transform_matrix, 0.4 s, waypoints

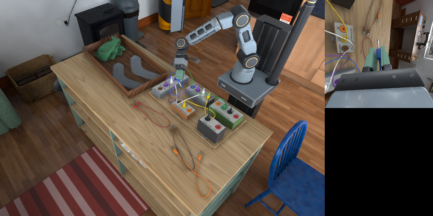R 539 -137 304, 53 50 -68, 69 22 69, 13. Base. Camera 1293 561 1171, -45 -50 -74, -75 66 1
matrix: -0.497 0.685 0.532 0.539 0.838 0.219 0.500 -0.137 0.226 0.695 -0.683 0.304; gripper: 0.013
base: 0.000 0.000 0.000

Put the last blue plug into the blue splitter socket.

matrix: -0.756 0.463 0.463 0.476 0.650 0.616 0.445 -0.154 -0.079 0.637 -0.767 0.302; gripper: 0.000
